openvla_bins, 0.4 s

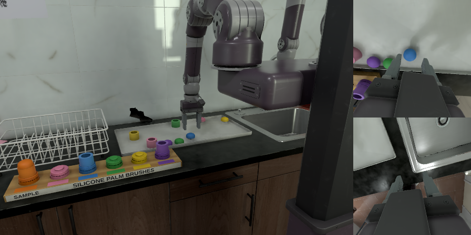R 448 -96 1063, -1 90 43, 97 -9 22, 55. L 69 40 1108, 2 95 32, 97 -9 21, 56. Base. Camera 451, -2 -95 -31

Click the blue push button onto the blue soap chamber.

128 128 128 128 128 128 150 125 137 128 128 125 127 152 128 128 128
